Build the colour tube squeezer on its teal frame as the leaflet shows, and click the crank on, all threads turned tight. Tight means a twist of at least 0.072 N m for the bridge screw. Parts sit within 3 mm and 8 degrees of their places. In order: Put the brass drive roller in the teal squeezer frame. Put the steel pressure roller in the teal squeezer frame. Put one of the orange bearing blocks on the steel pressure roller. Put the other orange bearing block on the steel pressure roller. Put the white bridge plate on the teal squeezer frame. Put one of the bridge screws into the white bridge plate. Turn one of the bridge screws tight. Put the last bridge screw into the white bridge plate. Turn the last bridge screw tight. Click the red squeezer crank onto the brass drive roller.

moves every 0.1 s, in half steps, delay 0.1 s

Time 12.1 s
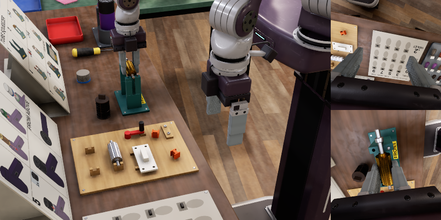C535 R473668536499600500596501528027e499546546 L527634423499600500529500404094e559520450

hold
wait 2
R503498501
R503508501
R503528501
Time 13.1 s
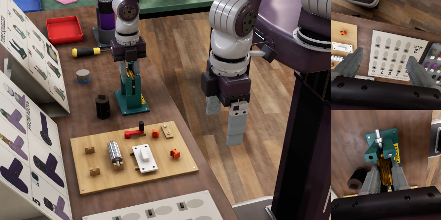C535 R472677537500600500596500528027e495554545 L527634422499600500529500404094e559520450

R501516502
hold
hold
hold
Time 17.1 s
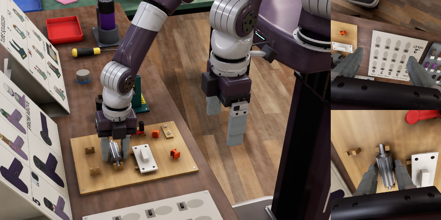C535 R466691466489599497595511529039e509590509 L527634422499600500529500404094e559520450

hold
hold
hold
R501492502
R501474502
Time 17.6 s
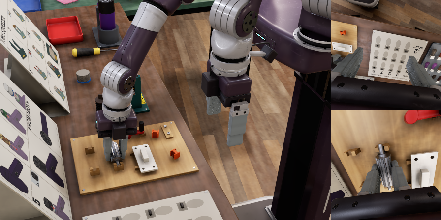C535 R467691466489599497595511528027e509591509 L527634422499600500529500404094e559520450

R502450506
R504426524
R506416547501500497500
R509424571
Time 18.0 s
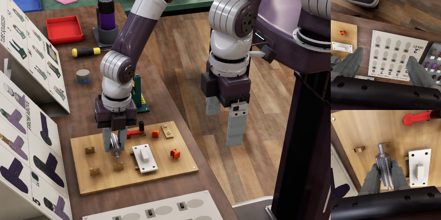C535 R467682468489599496595512528027e508580510 L527634422499600500529500404094e559520450

R511440590502500495500
R510448600502500495500
R510450600502500495500
R512452598504500494500
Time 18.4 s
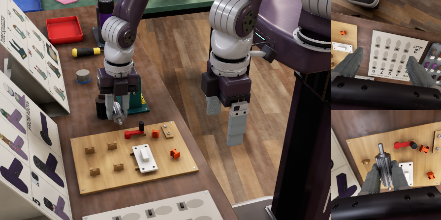C535 R468669485491600497595510528027e507559519 L527634422499600500529500404094e559520450

R512456600504500494500e490438550 Le498500501
R512466604502500495500
R513476608502500495500
R514486610502500495500
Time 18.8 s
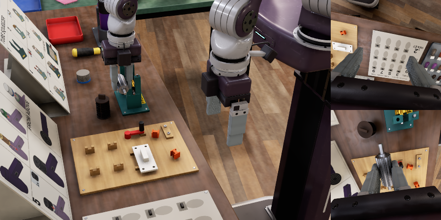C535 R470660506494600498596506529027e506546530 L527634422499600500529500404094e559520450

R513494608502500495500
R512502604502500495500
R513508595502500495500
R510524562
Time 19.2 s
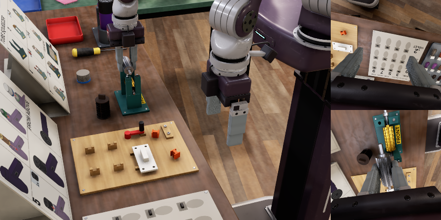C535 R472659528498600499596503529027e503540543 L527634423499600500529500404094e559520450

R504534530
R503526509
hold
hold
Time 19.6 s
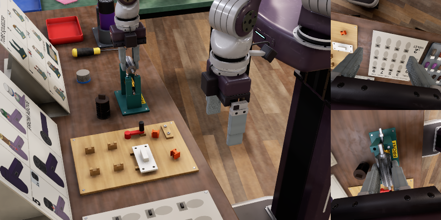C535 R472665537499600499596501529027e500544547 L527634423499600500529500404094e559520450

hold
hold
hold
R501504502
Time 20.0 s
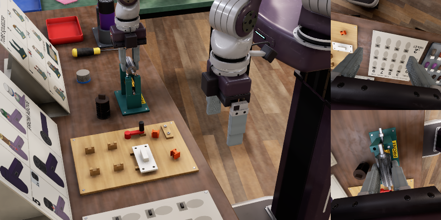C535 R473665537499600500596501529027e500544547 L527634423499600500529500404094e559520450

R501510502
R501510502
R503506501500500500500
R504504499
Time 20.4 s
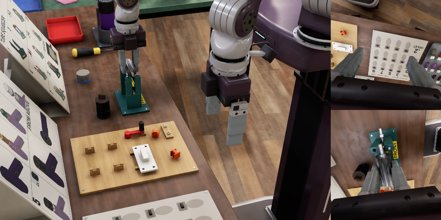C535 R472667537499600500596501529027e499546546 L527634422499600500529500404094e559520450

hold
R504504499
R501506502
hold
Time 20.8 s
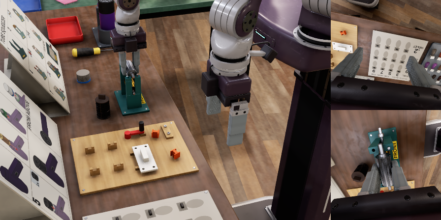C535 R473669536499600500596501529027e498547546 L527634423499600500529500404094e559520450

hold
hold
hold
hold
hold
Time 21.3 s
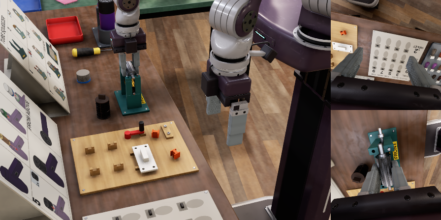C535 R473669536499600500596501529027e498547546 L527634423499600500529500404094e559520450

R502498499
hold
R503496501
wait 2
R503514501
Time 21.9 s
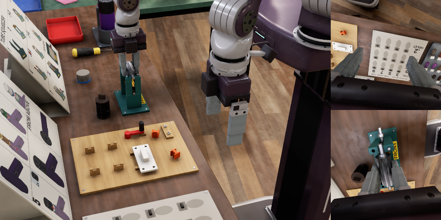C535 R473669536499600500596501529027e498547546 L527634422499600500529500404094e559520450

R503530501
R503530501
R503520501
R503508501
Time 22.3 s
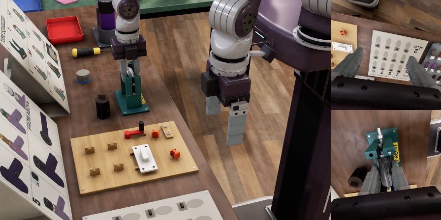C535 R473675536499600500596501529027e496552545 L527634422499600500529500404094e559520450

hold
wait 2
R503500501500500500512
hold
hold
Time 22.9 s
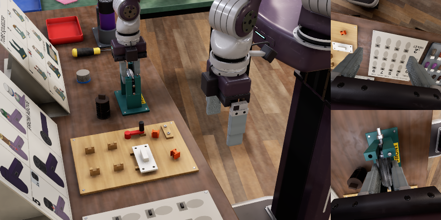C535 R473676536499600500596501528027e496553545 L527634422499600500529500404094e559520450

hold
hold
R501498502
R501492502
